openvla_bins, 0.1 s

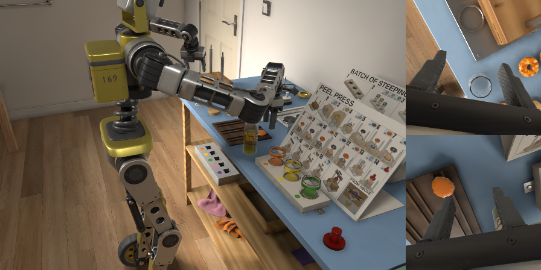R 258 -49 1347, 0 87 49, 24 48 -84, 52. L -34 -326 1683, 12 60 79, 95 15 -26, 72. Base. Camera 716, 0 -87 -49

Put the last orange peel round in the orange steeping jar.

125 126 143 128 122 125 121 128 128 128 128 128 128 167 128 128 128
